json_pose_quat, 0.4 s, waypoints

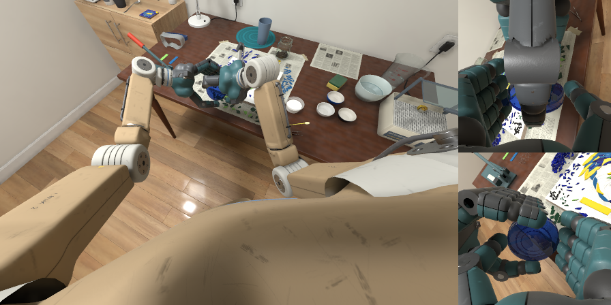R 607 -147 157, 68 29 -67, -4 -90 -43, 86, tips 0 -60 180, 43 52 184, 14 52 184, -14 52 184, -43 52 184. L 619 -131 149, -4 -90 -44, -74 32 -59, 94, tips 0 64 180, 43 -56 184, 14 -56 184, -14 -56 184, -43 -56 184. Camera 88 -21 612, 42 -14 -90, -31 -95 0
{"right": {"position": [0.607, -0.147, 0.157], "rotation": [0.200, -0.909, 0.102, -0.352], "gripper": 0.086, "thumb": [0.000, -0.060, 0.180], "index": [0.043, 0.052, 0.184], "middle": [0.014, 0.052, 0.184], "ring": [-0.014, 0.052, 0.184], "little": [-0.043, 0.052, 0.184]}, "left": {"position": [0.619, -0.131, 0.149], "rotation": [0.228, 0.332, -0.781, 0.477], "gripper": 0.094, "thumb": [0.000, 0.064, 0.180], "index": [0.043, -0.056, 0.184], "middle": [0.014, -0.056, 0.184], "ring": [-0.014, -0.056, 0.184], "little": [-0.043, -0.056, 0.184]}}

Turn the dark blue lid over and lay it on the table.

{"right": {"gripper": 0.071, "thumb": [0.000, -0.050, 0.180], "index": [0.043, 0.048, 0.184], "middle": [0.014, 0.048, 0.184], "ring": [-0.014, 0.049, 0.184], "little": [-0.043, 0.048, 0.184]}, "left": {"gripper": 0.112, "thumb": [0.000, 0.070, 0.181], "index": [0.043, -0.067, 0.184], "middle": [0.014, -0.067, 0.184], "ring": [-0.014, -0.068, 0.184], "little": [-0.043, -0.067, 0.184]}}
